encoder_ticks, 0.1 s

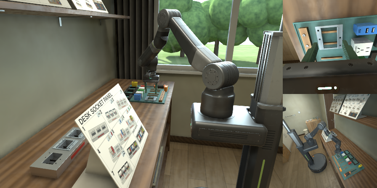R joints 44 62 67 0 50 46, 450 -467 71, 0 0 -100, 100 0 0, 62. Torso joints 520. Base. Camera 213 969 541, 20 -93 -32, -98 -21 0
2547,2757,2815,2044,2619,2573,62,520,0,0,2048

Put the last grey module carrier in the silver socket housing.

2548,2771,2812,2045,2608,2573,62,520,0,0,2048
